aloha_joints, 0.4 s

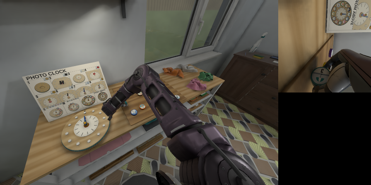R joints 97 14 -139 90 45 -80 77, 572 -176 35, 6 -77 -64, 100 8 0, 28, tips 12 10 105, 12 64 105, 6 37 62, -8 34 55, -18 33 50. Torso joints 603. Base. Camera 124 -43 550, 64 -37 -67, -50 -87 0
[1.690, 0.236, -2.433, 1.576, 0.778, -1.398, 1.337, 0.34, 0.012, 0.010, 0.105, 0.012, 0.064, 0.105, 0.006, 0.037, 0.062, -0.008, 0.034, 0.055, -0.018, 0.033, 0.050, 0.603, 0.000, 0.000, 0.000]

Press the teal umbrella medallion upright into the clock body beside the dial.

[1.722, 0.287, -2.415, 1.624, 0.765, -1.351, 1.341, 0.13, 0.015, 0.034, 0.099, 0.015, 0.042, 0.099, 0.006, 0.037, 0.057, -0.008, 0.034, 0.051, -0.017, 0.033, 0.047, 0.603, 0.000, 0.000, 0.000]
